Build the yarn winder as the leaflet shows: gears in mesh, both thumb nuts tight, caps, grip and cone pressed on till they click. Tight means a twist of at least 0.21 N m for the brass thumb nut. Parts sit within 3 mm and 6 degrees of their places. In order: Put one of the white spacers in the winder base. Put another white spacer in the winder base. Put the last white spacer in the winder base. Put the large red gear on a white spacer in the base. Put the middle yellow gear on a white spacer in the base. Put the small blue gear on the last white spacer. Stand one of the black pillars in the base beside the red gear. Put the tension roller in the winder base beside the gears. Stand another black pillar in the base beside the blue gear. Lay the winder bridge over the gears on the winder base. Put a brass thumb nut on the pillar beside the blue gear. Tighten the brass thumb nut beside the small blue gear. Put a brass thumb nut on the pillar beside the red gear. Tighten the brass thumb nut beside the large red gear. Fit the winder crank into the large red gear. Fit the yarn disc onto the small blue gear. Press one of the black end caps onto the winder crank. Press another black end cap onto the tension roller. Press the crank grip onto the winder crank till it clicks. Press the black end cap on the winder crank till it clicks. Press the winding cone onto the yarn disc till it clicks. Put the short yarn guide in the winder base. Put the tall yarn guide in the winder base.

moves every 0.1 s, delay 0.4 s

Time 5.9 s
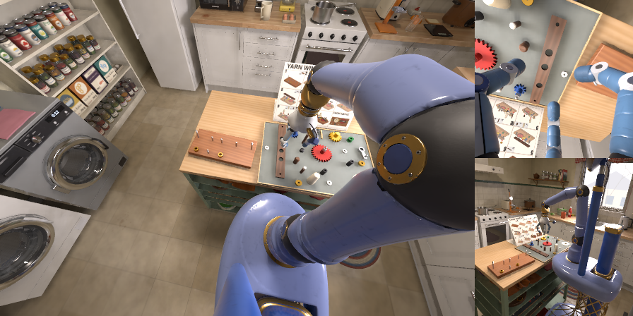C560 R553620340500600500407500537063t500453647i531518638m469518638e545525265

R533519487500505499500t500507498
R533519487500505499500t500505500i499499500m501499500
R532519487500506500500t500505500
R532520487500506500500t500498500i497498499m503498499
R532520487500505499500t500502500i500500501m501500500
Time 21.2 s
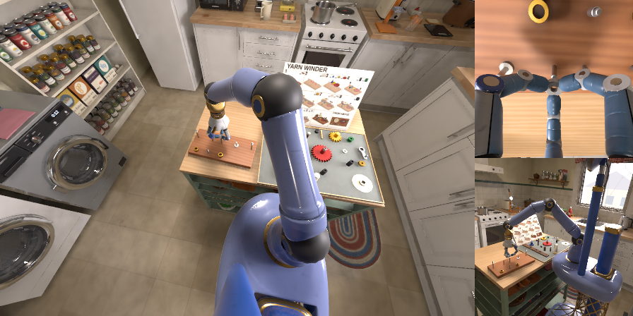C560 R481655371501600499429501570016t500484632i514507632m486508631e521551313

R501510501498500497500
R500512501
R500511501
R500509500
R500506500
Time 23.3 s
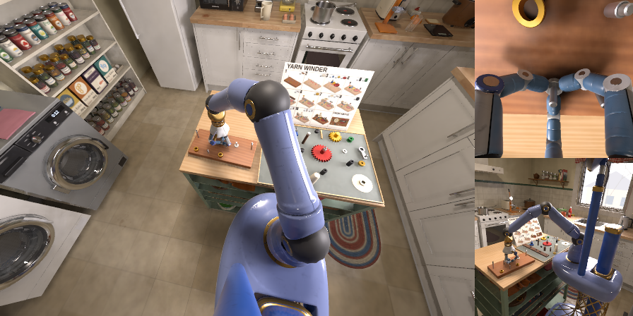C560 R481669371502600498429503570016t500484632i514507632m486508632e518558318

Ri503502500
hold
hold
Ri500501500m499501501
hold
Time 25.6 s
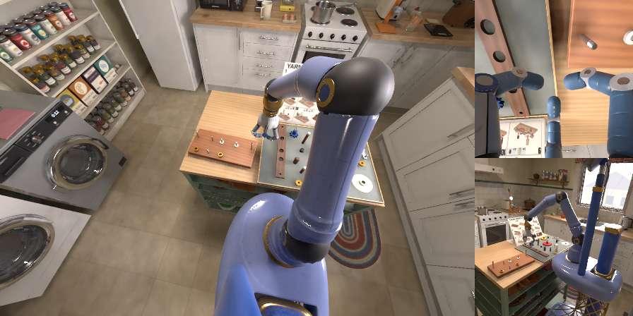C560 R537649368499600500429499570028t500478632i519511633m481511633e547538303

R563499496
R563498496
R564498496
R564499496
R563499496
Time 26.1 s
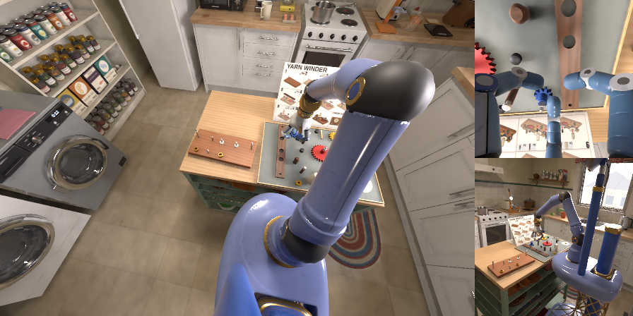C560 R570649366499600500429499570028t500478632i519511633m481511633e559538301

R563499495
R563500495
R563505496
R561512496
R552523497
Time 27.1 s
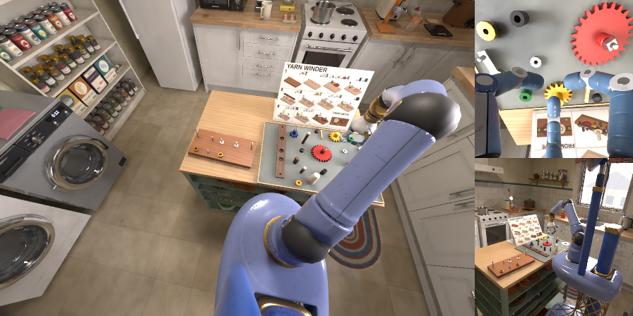C560 R634653362499600500429499570028t500478632i519511633m481511633e589556305

hold
hold
hold
R500499500
hold
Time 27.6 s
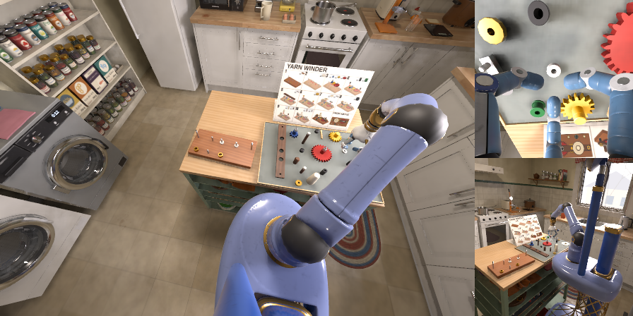C560 R641663362499600500429500570028t500478632i519511633m481511633e594563307

R500499501
hold
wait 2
R500505499
R500512499
R500519498
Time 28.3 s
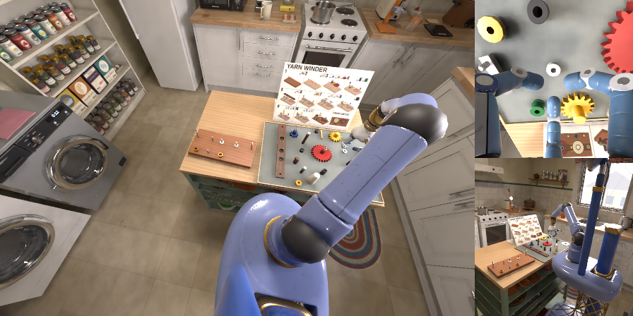C560 R641663362500600500429500570028t500478632i519511633m481511633e594563307

R500522498
R500519499
R500513500
R499507500
hold
hold
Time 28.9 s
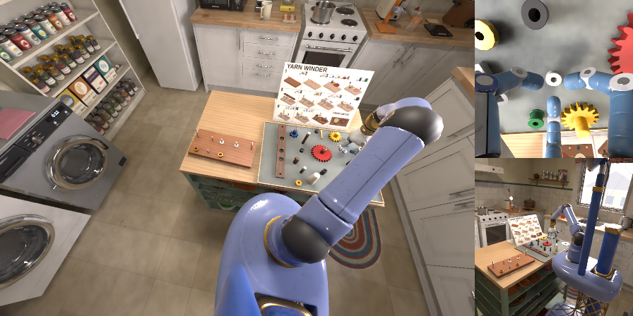C560 R641670362499600500429500570028t500478632i519511633m481511633e595566308

hold
Rt500505500i496497500m504497500
hold
Rt500505500i495498500m505497500
Rt500504500i495498500m505498500
Rt500499500i499500499m501500499
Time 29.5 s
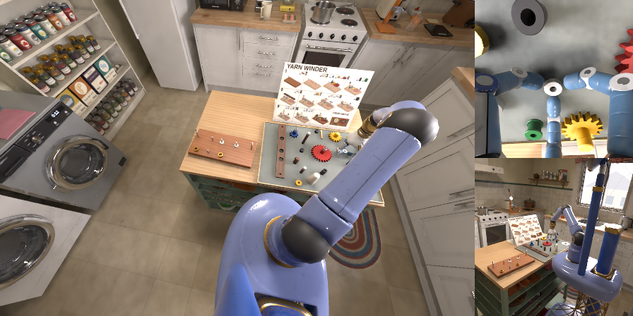C560 R640674362500600500429500570028t500478632i519511633m481511633e596567309

Rt500505496i491495493m509495493
Rt500511491i483490485m517490485
Rt500517488i478487480m522487480
Rt500515489i480488483m520489483
Rt500511492i484491488m515491488
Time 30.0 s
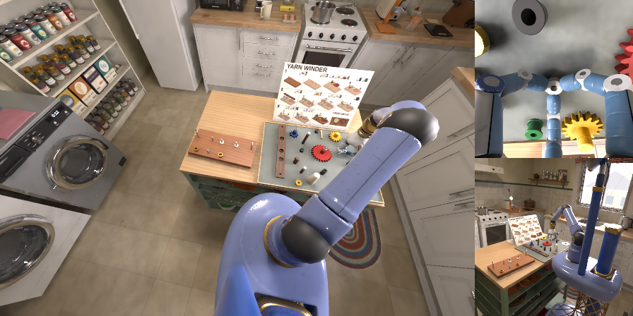C560 R641674362500600500429500570018t500483633i515508633m485508634e596567309

hold
hold
hold
hold
R501501500
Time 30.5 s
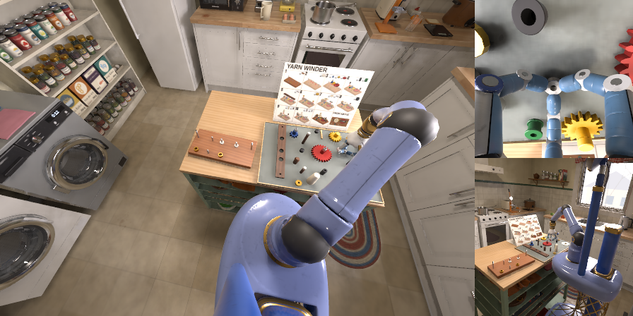C560 R641674362500600500429500570016t500484632i514508632m487508632e596567309

hold
R500501500t500512492i484489487m516490488
Rt500514490i482488484m518489485
Rt500516488i480487482m520488483
R500500500i479487481m521487482
R500492500
R499480500t500515489i480487483m519488484
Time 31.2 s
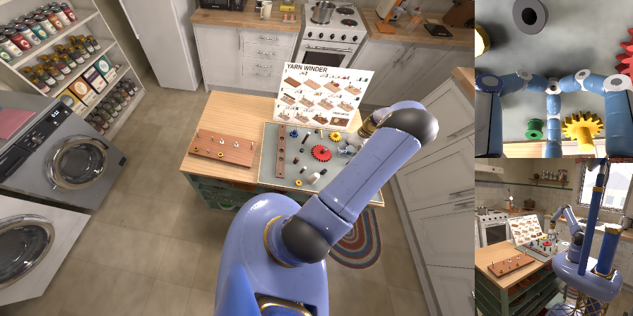C560 R641674362500600500429500570016t500484632i514508632m487508632e596567309

R497464500t500512492i485490488m514491489
R493452500t500512491
R479450501i484489486m515490487
R462457503t500514489i482488484m517489485
R448471505t500516488i480487482m519488483
R441484505t500517487i479487481m520487482
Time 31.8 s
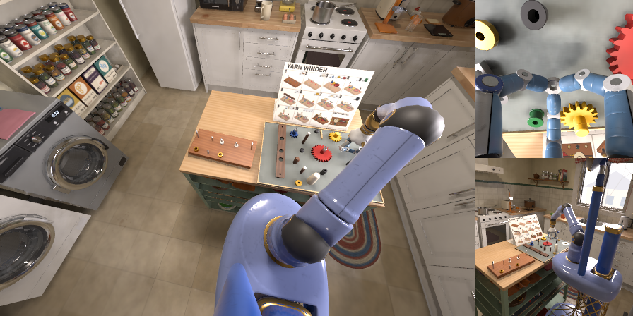C560 R640666362500600500429500570016t500483632i514508632m487508632e594563307

R436494505
R436500505
R435502505
R436502505
R436502505
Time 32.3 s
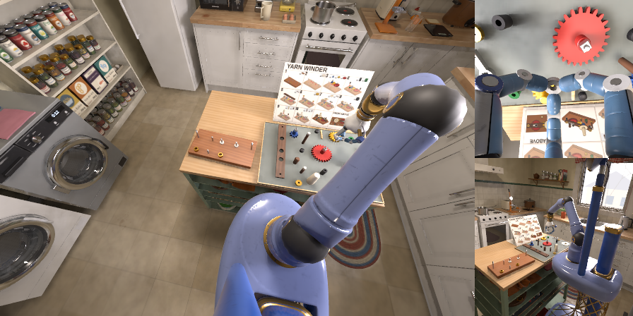C560 R624648363500600501429500570016t500483632i514508632m487507632e580547302

R436502506
R437502505
R437502505
R436502505
R436502505
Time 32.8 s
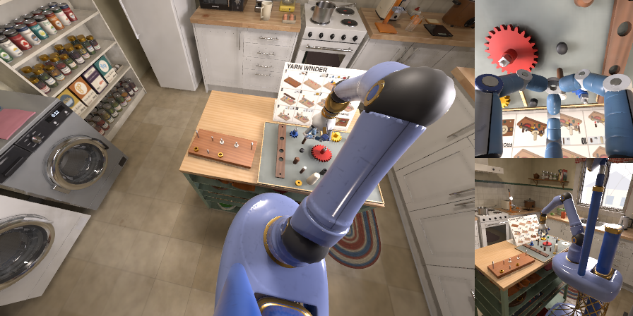C560 R587648366500600500429500570016t500483632i514508632m487507632e565540301

R437502505
R436502505
R437501506
R437501506
R437502505
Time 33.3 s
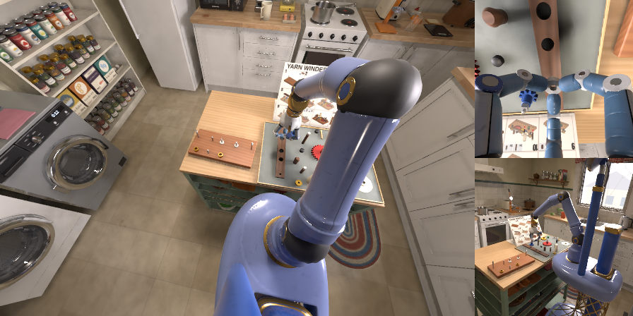C560 R554649368500600500429500570016t500483632i514508632m487507632e553538302

R436502505
R436502505
R437502505
R437502505t500514489i483488486m515488487
R437503505
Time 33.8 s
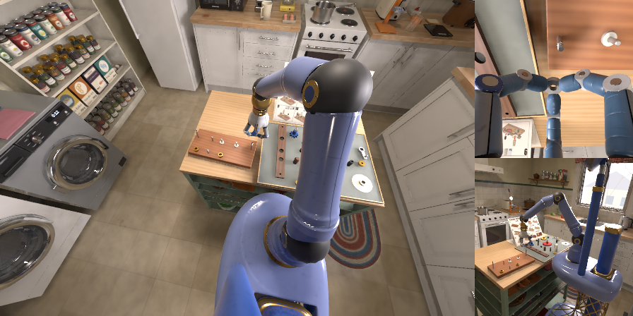C560 R520650370500600500429501570016t500483632i514508632m487507632e540541306

R440505505t500516487i482487483m517487485
R446507504t500517485i480486480m520487482
R460509503i480486481
R475509502
R489506501t500517486
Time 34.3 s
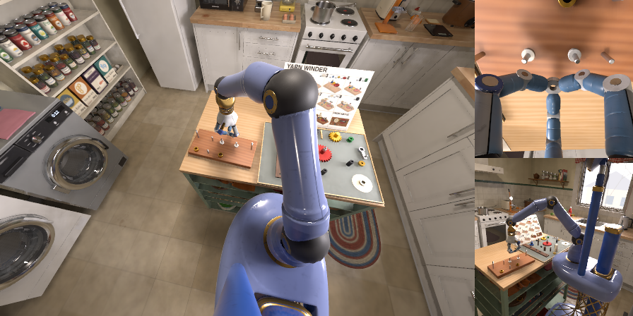C560 R487651373500600499429501570016t500483632i514508632m487507632e524549313

Rt500514489i484487486m516489487
Rt500513490i486488488m513490489
R500500500
R500501501
R500507501502500501500
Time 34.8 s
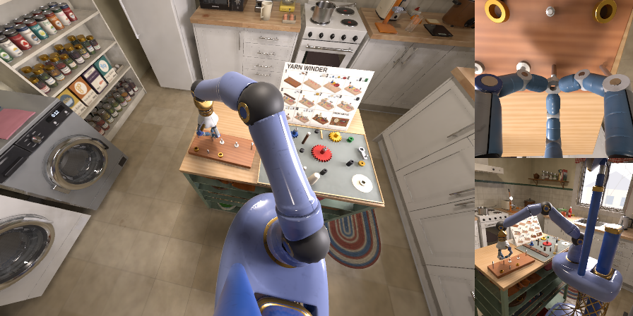C560 R468655374500600500429501570016t500483632i513508632m486507632e514557316

R500514502503500501500
R500515501
R500511500
R500505500
Ri487488488
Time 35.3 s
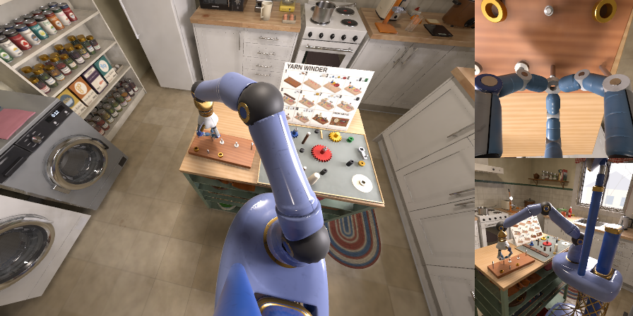C560 R468656374500600500429500570016t500483632i513507632m486507632e514557316

R500500500
Rt500515489i485487486m516490487
R500501500t500513490i487488488m513491489
R500507500t500513491
R500514500
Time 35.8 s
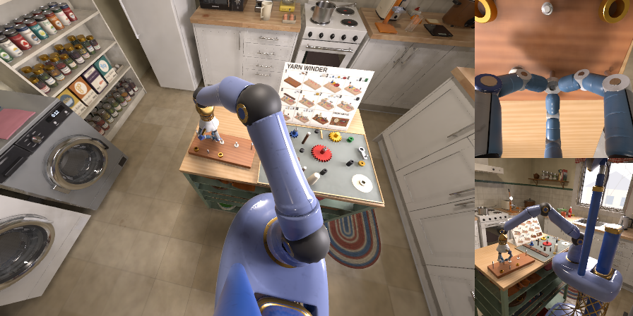C560 R468662375499600502429498570016t500483632i513507632m486506632e513559317

R500517500
R500515500
R500508500
R500503500t500510493i490491492m510493493
Rt500504498i496497498m504498498
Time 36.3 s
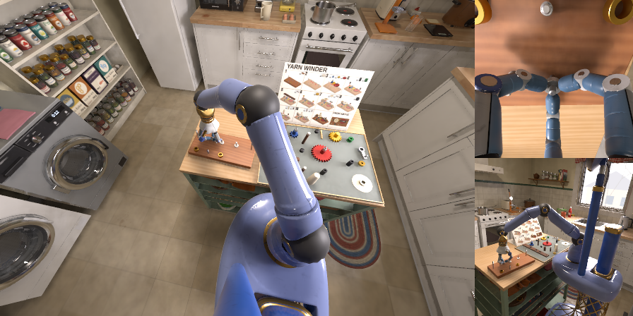C560 R468666375499600502429498570016t500483632i514507632m486506632e513560318

Rt500499500i501500500m499500500
Ri501501500m499501500
Rt500498500i502501500m498501500
Rt500497500i503502500m497502500
Rt500495500i504502500m496502500
Rt500497500i504502500m496503500
Rt500499500
Ri501501500
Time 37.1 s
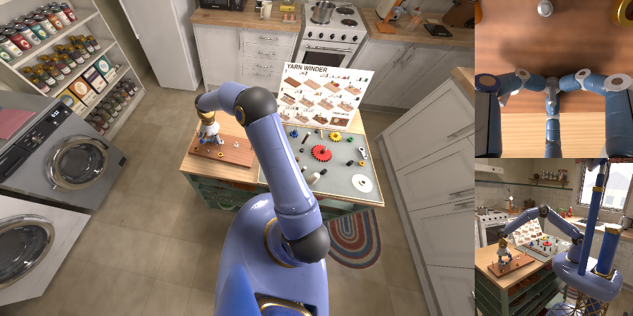C560 R468669375499600502429498570019t500481632i515508632m485507632e512562319

hold
Ri500501500m500501500
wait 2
R501490500499500499500t500499500i501501500m499501500
R504480500497500499500t500499500
R514468499498502500500t500499501
R527462497499505500500t500500501
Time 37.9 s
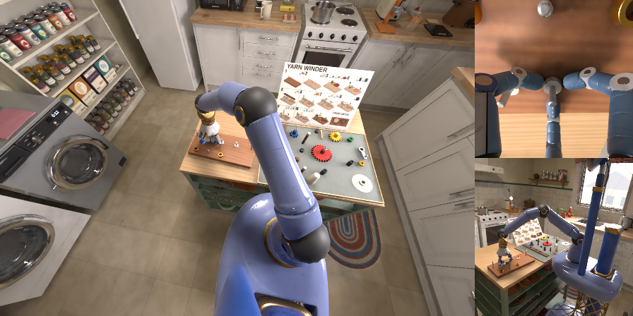C560 R468669375499600502429498570028t500478632i519511632m481511632e512562319

R543466494500508500500
R555477493499510500500
R562488492499512500500
R565494492499512499500
R565498492499512499500
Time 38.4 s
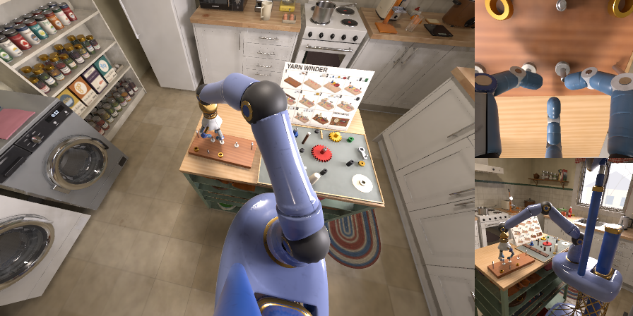C560 R474657374500600500431499572030t500477633i520512632m480512632e517555316

R565499492499512499500
R565500492500512500500
R565499492500512500500
R564499492499511499500
R564500492499512499500
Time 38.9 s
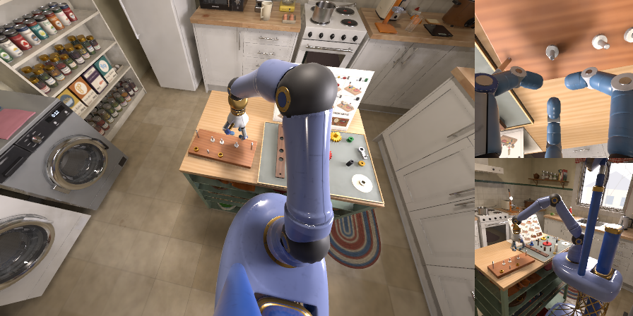C560 R501650371500600500445500583030t500477633i520512632m480512632e532543308

R564500492500512499500
R565499491500512499500
R564499492500511500500
R564499492500512500500
R564499492500512499500
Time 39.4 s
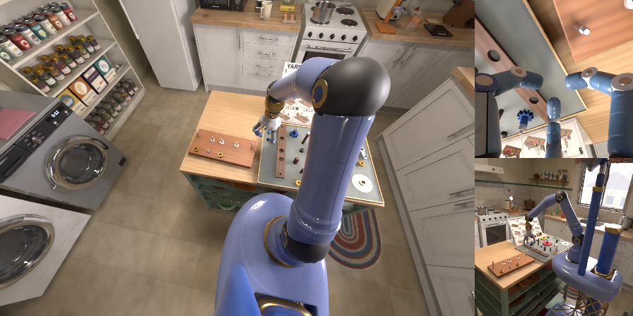C560 R538650366499600500466500594030t500477633i520512632m480512632e545538302

R564499492500512499500
R564500492499512499500e519507505
R563502492499511499500e520509507
R560506493500511499500e522511507
R554509493500510500500e523513508
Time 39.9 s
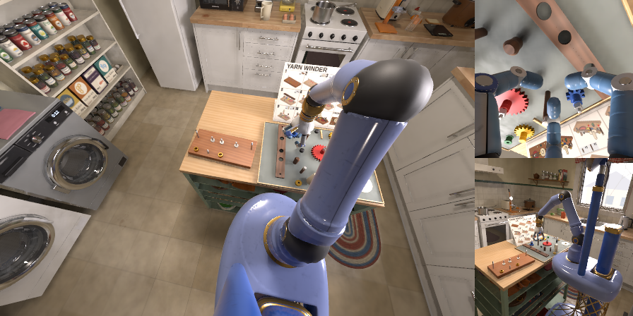C560 R572650362499600501487499599030t500477633i520512632m480512632e556537300

R538513495500507500500
R523514497501504499500
R509509499
R502503499
hold
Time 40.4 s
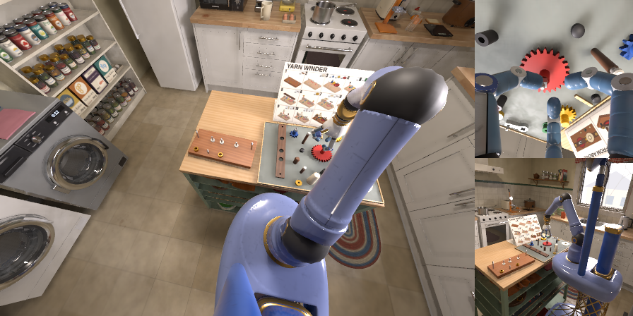C560 R603652359499600500507501600030t500477633i520512632m480512632e568542303

hold
R500508501
R500516501
R500525501
R500528500
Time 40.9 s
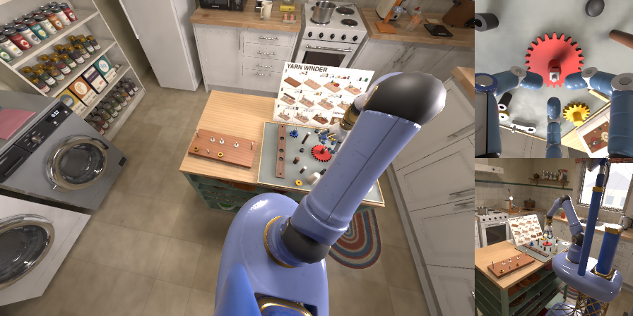C560 R610656358500600500510500599030t500477633i520512632m480512632e571545305

R500525500
R500517500
R500509500500500500500
hold
hold
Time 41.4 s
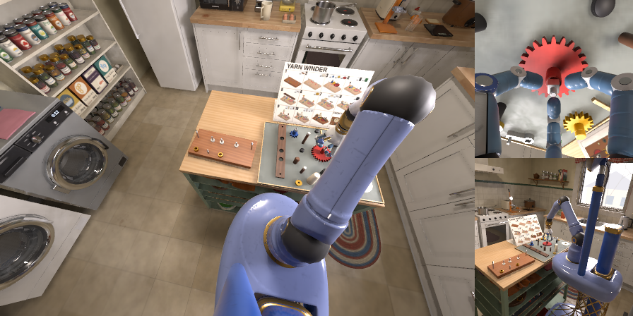C560 R610665358500600500510500599030t500477633i520512632m480512632e573549308

Rt500503500i498499500m502499500
Rt500505500i496498500m504498500
Rt500505500
Rt500504500i496497500m504498500
Rt500501500i496497500m504498500
Rt500498500i496497500m504498500
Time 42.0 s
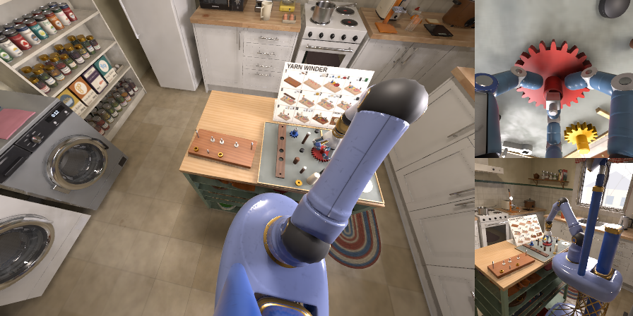C560 R610670358500600500510500599029t500478633i519511632m480511632e575551310

Rt500500499i499500499m500500499
Rt500508495i491495493m509495493
Rt500515491i483491486m517490486
Rt500517488i478487480m522487481
hold
Ri479487481
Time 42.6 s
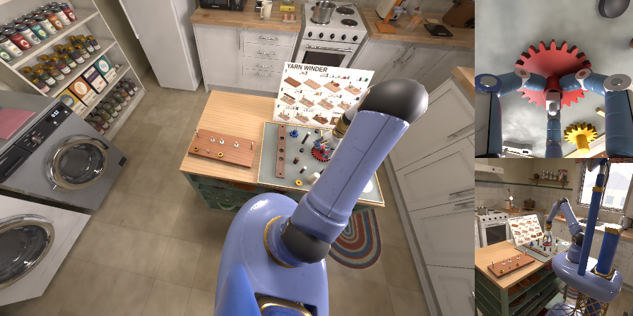C560 R610670358500600500510500599019t500481633i515508633m485509633e575551310

hold
hold
R500489500
R499476500
R496459500
R491448500500498500500
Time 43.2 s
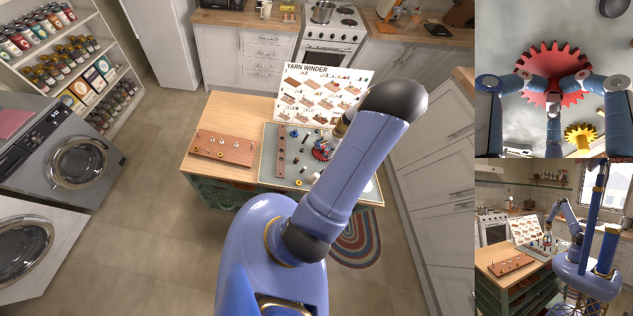C560 R610670358500600500510500599016t500484632i513508632m486508631e575551310

R474448502499494500500
R456457503499490500500
R442471505499486500500
R436484505500485501500
R433493505500484501500
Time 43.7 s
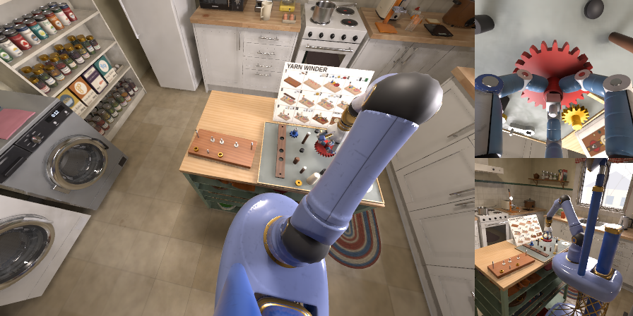C560 R608655359500600501509499600016t500484632i513508632m486508631e570544304

R432497505500484500500
R431498506499484500500
R431498506499484501500
R433499505500484501500m522489482
R432499505500484501500
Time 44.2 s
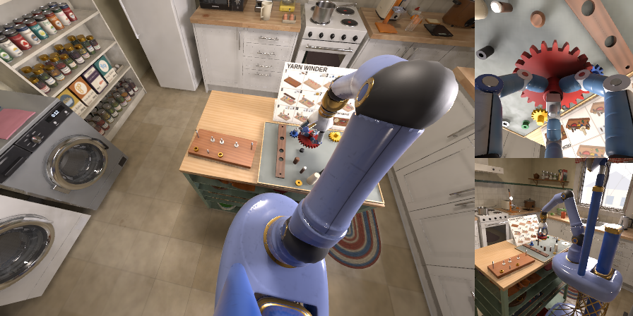C560 R580641360500600500486500599016t500484632i513508632m486508631e556535295

R433498505500484501500
R433498506500484501500
R433500505500484501500
R433504505500484500500
R438512505500486500500
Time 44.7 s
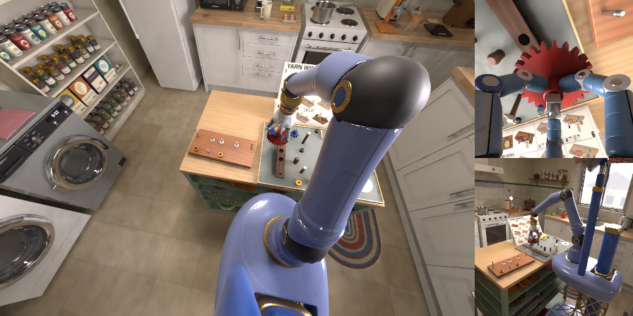C560 R544641363501600500458500591016t500484632i514508632m486508631e546534294

R446519505500488501500
R465523503500492501500
R483522501501496501500
R495513500501498501500
hold
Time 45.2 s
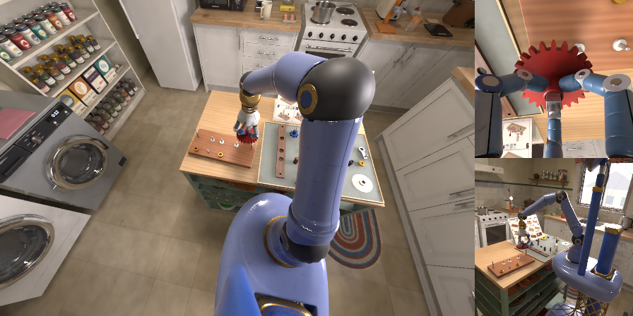C560 R510643365501600500435501576016t500484632i514508632m487509631e536538301

Rt500516488i478489481
hold
R501501500
R501505500
R501510500501501500500
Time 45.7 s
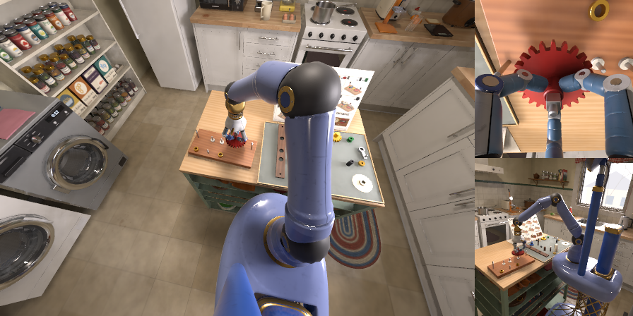C560 R499651366500600500428500570016t500484632i514508632m487509631e531542307

R500511499
R500510499
R500508500
R500506500
R500503500
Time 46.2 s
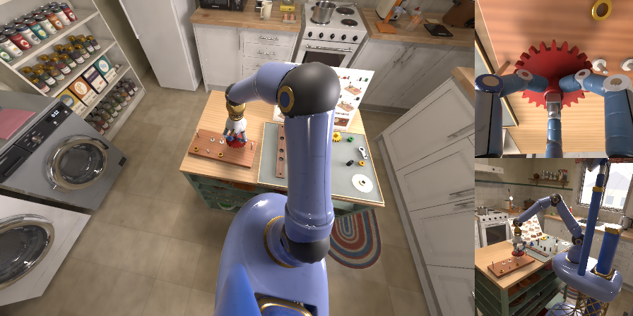C560 R500653366500600501429500570016t500484632i514508632m487509631e531543307

R500501500
hold
hold
R500504500
R500509500
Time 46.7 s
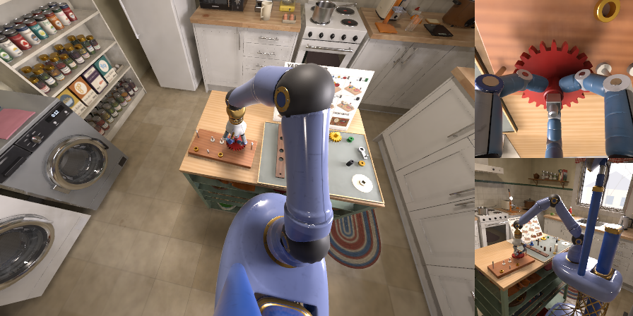C560 R500657366500600501429499571016t500484632i514508632m487509632e531544309

R500511500
R500510500
R500506500
R500503500t500513491i483491487m517491487
Rt500504497i493497496m506497496
Rt500499500i500500501m500500501
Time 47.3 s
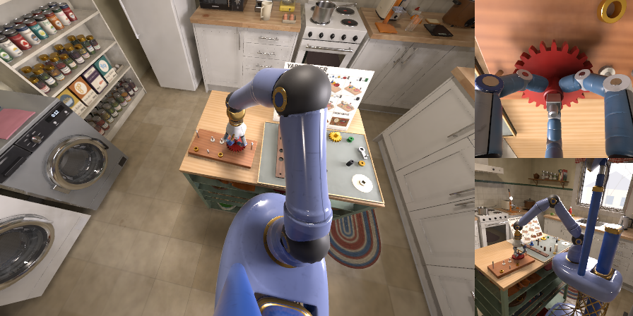C560 R500661366500600501429499571016t500484632i514508632m487509632e530546310

Rt500498500i501501500m499501500
Rt500498500i502501500m498501500
Rt500498499i502501499m498501499
Rt500496500i505503500m496502500
Rm496502500
